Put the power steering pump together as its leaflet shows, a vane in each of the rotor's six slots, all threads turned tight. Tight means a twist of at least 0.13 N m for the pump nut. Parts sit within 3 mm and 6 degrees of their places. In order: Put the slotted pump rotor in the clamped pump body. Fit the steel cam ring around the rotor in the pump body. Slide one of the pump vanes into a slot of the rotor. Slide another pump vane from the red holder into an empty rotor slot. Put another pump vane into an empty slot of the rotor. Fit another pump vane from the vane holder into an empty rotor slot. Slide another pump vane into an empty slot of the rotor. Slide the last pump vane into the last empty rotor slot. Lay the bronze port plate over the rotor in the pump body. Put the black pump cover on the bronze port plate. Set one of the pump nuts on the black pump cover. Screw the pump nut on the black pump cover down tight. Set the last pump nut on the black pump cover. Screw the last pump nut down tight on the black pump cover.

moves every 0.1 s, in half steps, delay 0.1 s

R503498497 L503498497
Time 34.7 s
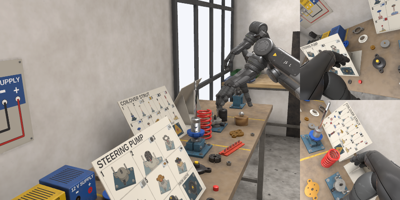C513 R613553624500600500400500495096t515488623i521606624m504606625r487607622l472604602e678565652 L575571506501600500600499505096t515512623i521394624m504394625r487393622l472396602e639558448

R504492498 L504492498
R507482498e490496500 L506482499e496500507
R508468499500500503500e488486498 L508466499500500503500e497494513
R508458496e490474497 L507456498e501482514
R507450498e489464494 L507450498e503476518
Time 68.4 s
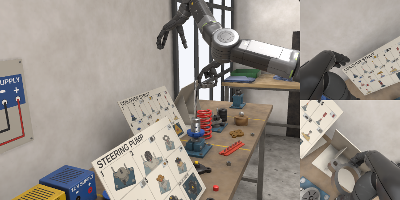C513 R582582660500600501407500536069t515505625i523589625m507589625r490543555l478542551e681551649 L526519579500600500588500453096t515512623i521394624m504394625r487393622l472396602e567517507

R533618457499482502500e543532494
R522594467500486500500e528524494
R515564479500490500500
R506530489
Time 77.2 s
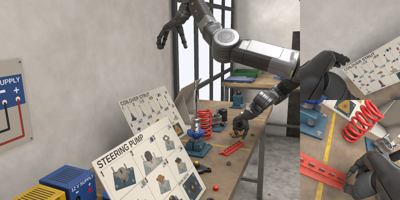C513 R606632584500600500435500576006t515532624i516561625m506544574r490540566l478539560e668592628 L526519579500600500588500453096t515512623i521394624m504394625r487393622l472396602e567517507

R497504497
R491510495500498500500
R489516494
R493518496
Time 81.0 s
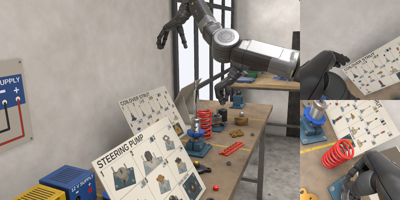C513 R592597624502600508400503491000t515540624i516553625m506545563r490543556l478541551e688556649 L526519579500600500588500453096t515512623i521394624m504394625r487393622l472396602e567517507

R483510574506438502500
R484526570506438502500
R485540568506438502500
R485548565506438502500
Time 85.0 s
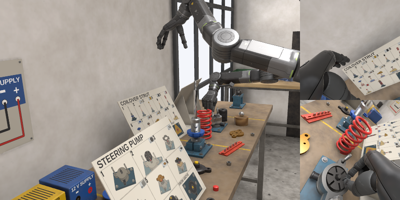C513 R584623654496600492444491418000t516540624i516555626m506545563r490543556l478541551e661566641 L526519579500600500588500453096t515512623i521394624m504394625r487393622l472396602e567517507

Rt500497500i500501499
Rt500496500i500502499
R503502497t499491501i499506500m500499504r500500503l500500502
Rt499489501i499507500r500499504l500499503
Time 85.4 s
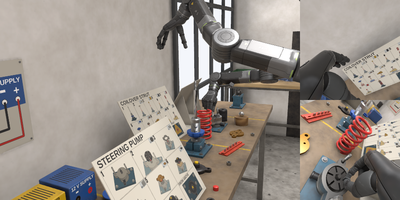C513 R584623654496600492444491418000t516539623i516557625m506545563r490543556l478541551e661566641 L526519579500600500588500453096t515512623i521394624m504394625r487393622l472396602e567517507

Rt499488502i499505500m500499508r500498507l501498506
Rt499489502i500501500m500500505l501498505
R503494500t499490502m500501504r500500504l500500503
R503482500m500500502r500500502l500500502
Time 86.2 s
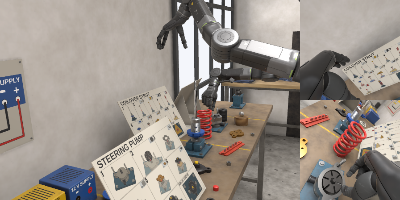C513 R584614654496600492442491419011t515527625i516561625m507544573r490541565l478539559e663564642 L526519579500600500588500453096t515512623i521394624m504394625r487393622l472396602e567517507

R478378461501542498500t500505499i500498500
R474370453501550498500t501507498i501495498m500500499r500500499l501500498
R474372447501554498500t501510497i502490497m500500497r500500497
R475376443500556500500t499499501i499503501m500500501r500500501l500500501
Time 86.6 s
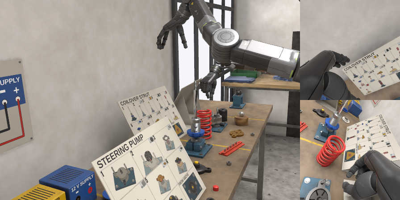C513 R579591647495600496422493438001t516535623i516557624m507544573r490540565l479539558e672556647 L526519579500600500588500453096t515512623i521394624m504394625r487393622l472396602e567517507

R483390439500556500500t499495502r500500502
R494404435501558498500r500500502e516454508
R504424429501558496500
R514444426500558497500
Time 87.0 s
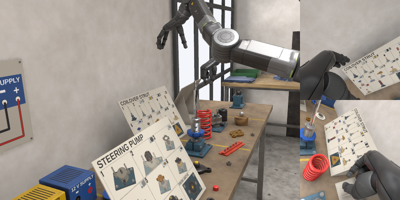C513 R577571635495600499404495471005t515532624i515561626m507544574r490540566l478539560e675548649 L526519579500600500588500453096t515512623i521394624m504394625r487393622l472396602e567517507

R522472423500556497500
R530502419500554497500
R533532419500550497500
R536556418498548499500
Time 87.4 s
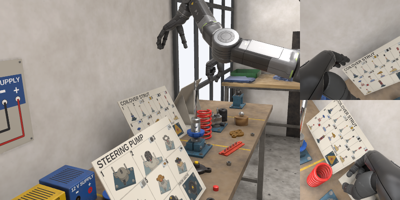C513 R581568621496600501400496507006t515532625i515562626m507544574r490540566l478539560e676543649 L526519579500600500588500453096t515512623i521394624m504394625r487393622l472396602e567517507

R535576423497544497500
R535594423497540497500
R534608424500538497500e462548487
R533614426500536497500e454556480
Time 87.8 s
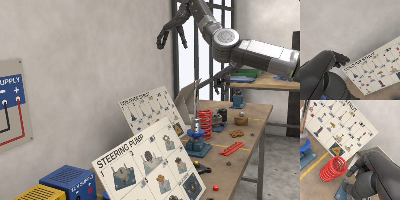C513 R589586605498600501408498538006t515532625i515562626m507544574r490540566l478539560e671550648 L526519579500600500588500453096t515512623i521394624m504394625r487393622l472396602e567517507

R533616426500536497500e446564474
R534618427498536499500e445578466
R534616427500536500500e446586456
R533618429500536500500e449592445
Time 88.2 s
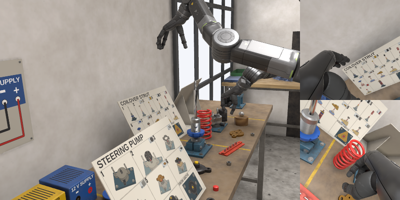C513 R595609591499600500419499559006t515532625i515562626m507544574r490540566l478539560e661564641 L526519579500600500588500453096t515512623i521394624m504394625r487393622l472396602e567517507

R530608432500532497500e458586444
R527594442500528497500e469576446
R521570455500522500500e482558456
R515548469500514500500e489540470
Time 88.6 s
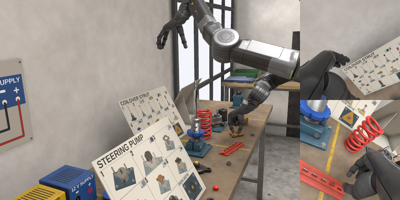C513 R600627581500600500431500572006t515532625i515562626m507544574r490540566l478539560e656576633 L526519579500600500588500453096t515512623i521394624m504394625r487393622l472396602e567517507

R510526482500508500500
hold
hold
hold
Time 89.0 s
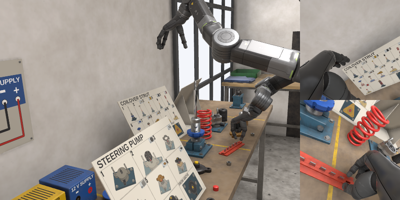C513 R602632578500600500435500576006t515532625i515562626m507544574r490540566l478539560e654582629 L526519579500600500588500453096t515512623i521394624m504394625r487393622l472396602e567517507

R494504501
R487510500
R487518500
R490520500
R496520499
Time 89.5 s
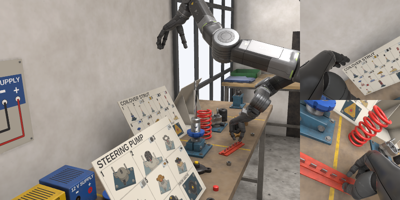C513 R600634578500600500435500576006t515532625i515562626m507544574r490540566l478539560e654583628 L526519579500600500588500453096t515512623i521394624m504394625r487393622l472396602e567517507

R498514499
R501508498
hold
hold
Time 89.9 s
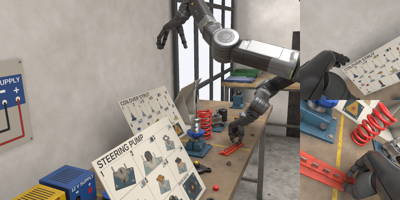C513 R599637578500600500435500576006t515532625i515562626m507544574r490540566l478539560e654584628 L526519579500600500588500453096t515512623i521394624m504394625r487393622l472396602e567517507

Rt500504500i500497500
Rt500506500i501494500
Rt500506500
Rt500506500i501494500
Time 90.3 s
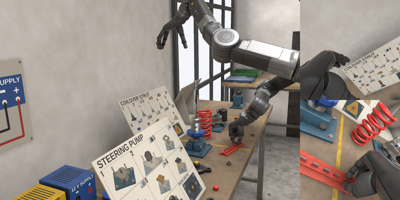C513 R599637578500600500435500576000t515537625i516557626m507544574r490540566l478539560e654584628 L526519579500600500588500453096t515512623i521394624m504394625r487393622l472396602e567517507

Rt500505500i501494500
Rt500505500
Rt500504498i500496498l501500499
Rt501508496i501492496m500500497r500500497l501500498
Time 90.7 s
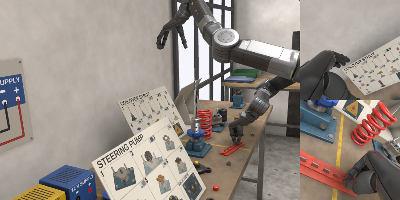C513 R599637578500600500435500576000t515539625i516554626m507544574r490540566l478539560e654584628 L526519579500600500588500453096t515512623i521394624m504394625r487393622l472396602e567517507

R501498498t501512495i502488495l501500497
R501486498t501511496i502489496m500500497r500500497
R500474500m500500497r500500497l501500497
R497462500m500500497r500500497
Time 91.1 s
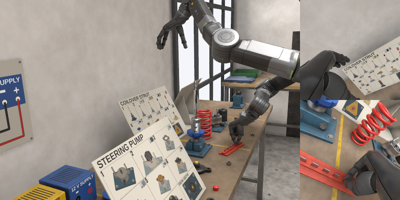C513 R599636578500600500435500576000t515540624i517553625m507544571r490540563l479539557e654584628 L526519579500600500588500453096t515512623i521394624m504394625r487393622l472396602e567517507

R497462500m500500497r500500497l500500498
R500474500m500500497r500500497l500500498
R500488500
Rm500500497r500501497l500501498
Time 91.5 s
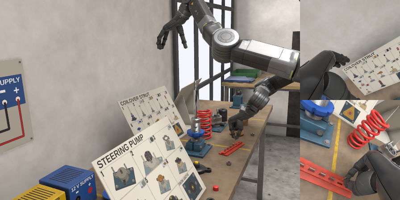C513 R599630579500600500435500576000t515540624i517553625m507544567r490540560l479539554e653582629 L526519579500600500588500453096t515512623i521394624m504394625r487393622l472396602e567517507

hold
Rm500500497l500501498
R499480502500496500500e497482510
R495450512500488500500t502511496m500501498r500501499l500501499e501462524
R487416528499476502500e513438544
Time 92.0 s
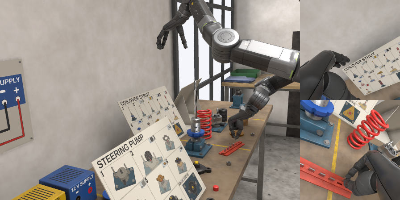C513 R599630579500600500434500575000t515540624i517553625m507544564r490541557l478541552e653581629 L526519579500600500588500453096t515512623i521394624m504394625r487393622l472396602e567517507

R482394544497462500500e533418561
R477380556497454500500r499501499e549406566
R476374558497450500500e560404560
R476380558496450502500e567410550
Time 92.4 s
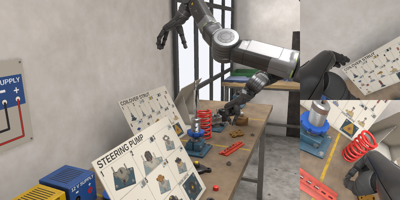C513 R595611587500600499419501559000t515540624i517553625m507545563r490542556l478541551e658566639 L525519579500600500588500453096t515512623i521394624m504394625r487393622l472396602e567517507

R477392556494450501500e569426539
R479410560496448499500
R483428561496446499500
R488450562496444499500
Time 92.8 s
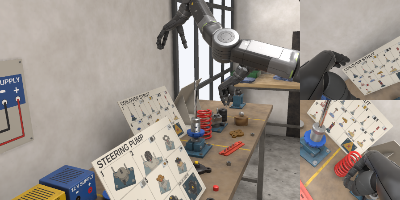C513 R590591598501600496404502529000t515540624i517553625m507545563r490542556l478541551e671552647 L526519579500600500588500453096t515512623i521394624m504394625r487393622l472396602e567517507

R492472563494444498500
R495496569494442498500
R501518571494442498500
R506536575496440499500
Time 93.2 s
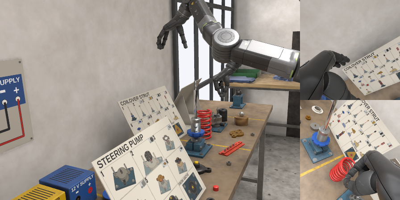C513 R589585613505600493401504487000t515540624i517553625m507545563r490542556l478541551e682548650 L526519579500600500588500453096t515512623i521394624m504394625r487393622l472396602e567517507

R508548579497440497500
R510558583497440497500
R513564585498440496500
R514568587500440497500
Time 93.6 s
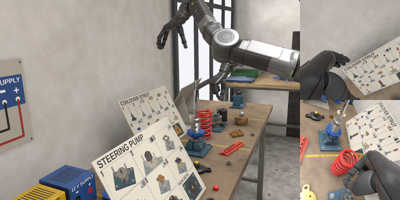C513 R590593627509599493411505454000t515540624i517553625m507545563r490542556l478541551e682551649 L526519579500600500588500453096t515512623i521394624m504394625r487393622l472396602e567517507

R514570590500440497500
R513570578500446497500
R512568561501458498500e443518484
R508558538501472498500e457512486
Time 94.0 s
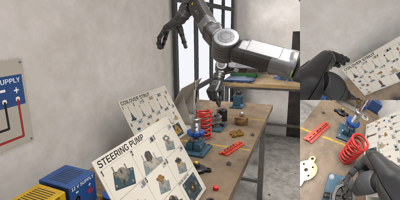C513 R592607644513599496435506424000t515540624i517553625m507545563r490542556l478541551e673557647 L526519579500600500588500453096t515512623i521394624m504394625r487393622l472396602e567517507

R504540517
R503522503
hold
R501500498
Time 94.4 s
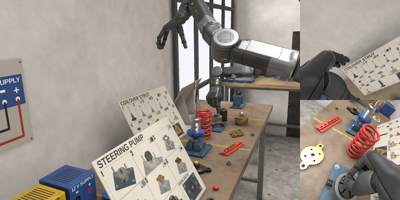C513 R593616649515599497445506417000t515540624i517553625m507545563r490542556l478541551e667559645 L526519579500600500588500453096t515512623i521394624m504394625r487393622l472396602e567517507

hold
hold
R500506497
R501514498502498501500
R501518498
